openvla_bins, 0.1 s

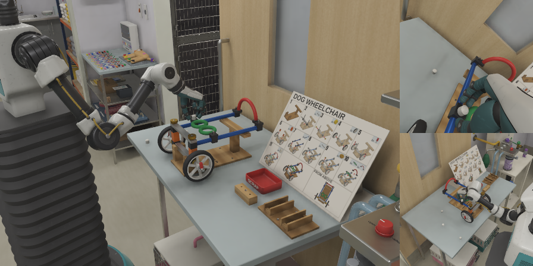R -25 -69 1502, 8 91 41, 90 -25 37, 27, tips 15 26 125, 24 68 126, 6 68 125, -10 41 63, -22 40 56. Base. Camera 734, -5 -91 -42

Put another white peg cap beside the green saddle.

127 121 125 128 128 128 71 128 128 128 128 128 128 128 128 128 128 128 128 128 128 128 128 128 128
